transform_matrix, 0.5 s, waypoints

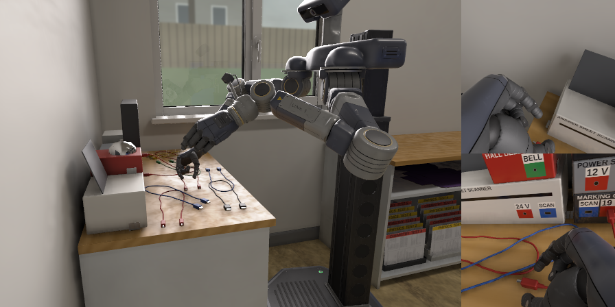R 547 -51 808, -7 72 -69, 100 9 -1, 18, tips 15 24 124, 15 70 125, 6 43 74, -10 40 66, -22 39 60. L 529 269 996, 56 -47 -69, -65 -76 -1, 18, tips 15 -24 124, 16 -70 125, 6 -43 75, -10 -40 66, -22 -39 60. Base. Camera 518 1121 1175, -11 -97 -23, -99 12 0
right matrix: -0.057 0.996 -0.070 0.547 0.683 0.090 0.725 -0.051 0.728 -0.006 -0.685 0.808; gripper: 0.018; thumb: 0.015 0.024 0.124; index: 0.015 0.070 0.125; middle: 0.006 0.043 0.074; ring: -0.010 0.040 0.066; little: -0.022 0.039 0.060
left matrix: 0.519 -0.648 0.558 0.529 -0.449 -0.762 -0.468 0.269 0.728 -0.007 -0.686 0.996; gripper: 0.018; thumb: 0.015 -0.024 0.124; index: 0.016 -0.070 0.125; middle: 0.006 -0.043 0.075; ring: -0.010 -0.040 0.066; little: -0.022 -0.039 0.060
base: 0.000 0.000 0.000

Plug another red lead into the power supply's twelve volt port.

right matrix: -0.057 0.996 -0.069 0.547 0.683 0.089 0.725 -0.050 0.728 -0.006 -0.685 0.803; thumb: 0.015 0.023 0.124; middle: 0.006 0.044 0.073; ring: -0.010 0.040 0.067; little: -0.021 0.039 0.060
left matrix: 0.518 -0.648 0.558 0.528 -0.449 -0.761 -0.467 0.268 0.728 -0.008 -0.686 0.997; thumb: 0.015 -0.023 0.124; middle: 0.006 -0.044 0.074; little: -0.021 -0.039 0.060
base: 0.000 0.000 0.001
